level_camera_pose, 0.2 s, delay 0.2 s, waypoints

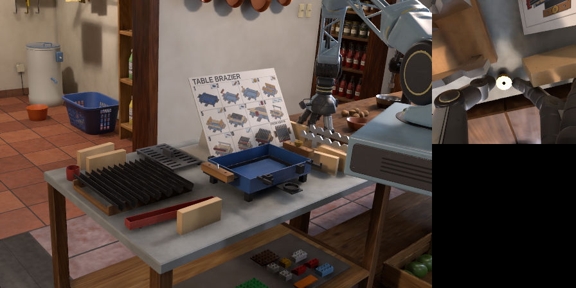R 425 576 1768, 1 100 0, -37 0 93, 28, tips 0 -27 176, 30 121 160, 0 24 178, -30 122 160. Base. Camera 599, 2 33 94, 100 -5 0
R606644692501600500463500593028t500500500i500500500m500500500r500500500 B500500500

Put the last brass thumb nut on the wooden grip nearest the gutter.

R606643692500600500463500593007t500518494i500494505m500475490r500493505
